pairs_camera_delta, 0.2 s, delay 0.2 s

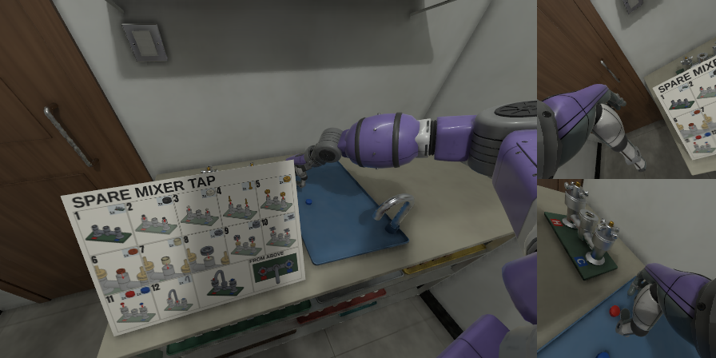R 89 11 651, 0 76 65, -59 -53 62, 17, tips 17 25 106, 17 69 108, 6 44 74, -10 40 66. L -396 68 176, 0 75 66, 41 60 -69, 96, tips 15 12 123, 21 -106 124, 4 -106 125, -13 -107 122. Base. Head -24 41. Camera 486, 0 -76 -66

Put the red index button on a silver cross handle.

R: position x=+1 y=+15 z=+13 rotation rx=+0.1 ry=+1.0 rz=+0.9 grip=+1 thumb thumb_x=+0 thumb_y=+0 thumb_z=+0 middle middle_x=+0 middle_y=+0 middle_z=+0 ring ring_x=+0 ring_y=+0 ring_z=+0 | L: position x=+0 y=+0 z=+0 | base forward=+0 left=+0 turn_left=+0.0
